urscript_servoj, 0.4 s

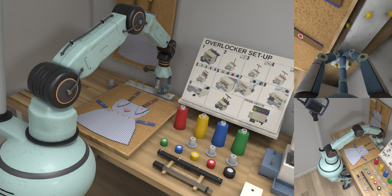R joints 6 51 65 1 55 -5, 613 -66 20, 0 0 -100, 100 -3 0, 4, tips 0 -9 147, 9 5 147, -10 5 146. Torso joints 262. Base. Camera -525 -574 668, 78 40 -49, 50 -86 9
servoj([0.1033, 0.8946, 1.1409, 0.0213, 0.9623, -0.0846])
rq_move(247)
set_thumb([0.000, -0.009, 0.147])
set_index([0.009, 0.005, 0.147])
set_middle([-0.010, 0.005, 0.146])
set_torso([0.262])
set_base([0.000, 0.000, 0.0000])

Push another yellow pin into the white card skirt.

servoj([0.1033, 0.8981, 1.1354, 0.0212, 0.9648, -0.0845])
rq_move(215)
set_thumb([0.000, 0.013, 0.132])
set_index([-0.019, -0.011, 0.124])
set_middle([0.017, -0.011, 0.125])
set_base([0.000, 0.000, -0.0001])
